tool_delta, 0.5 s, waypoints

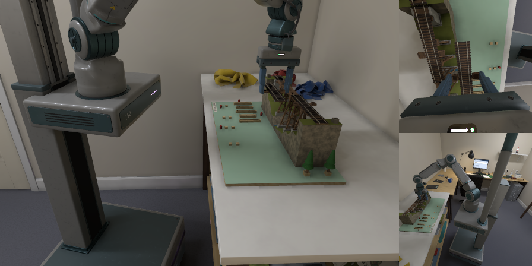R 222 275 796, 0 100 1, -100 0 -3, 63. Base. Camera 440, 0 47 88, 100 0 0

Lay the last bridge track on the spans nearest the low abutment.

R406428505500500500494 B500500500
